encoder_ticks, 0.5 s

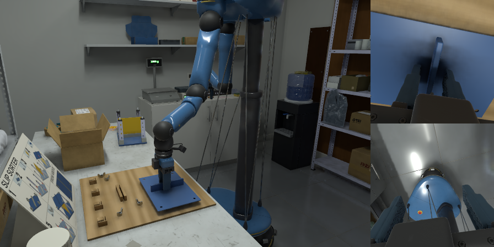R joints 52 -9 121 0 -112 0, 260 -442 188, 0 0 -100, -78 -62 0, 94. L joints 82 20 60 0 -80 -39, 148 679 49, 0 0 -100, 68 -73 0, 38. Torso joints 774. Base. Camera -219 1535 573, 30 -91 -28, -95 -31 0
2635,1948,3426,2047,770,2047,94,2977,2280,2731,2049,1134,1605,38,774,0,0,2048

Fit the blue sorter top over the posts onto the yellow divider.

2635,1948,3426,2047,771,2047,94,2977,2280,2732,2049,1132,1605,0,774,0,0,2048
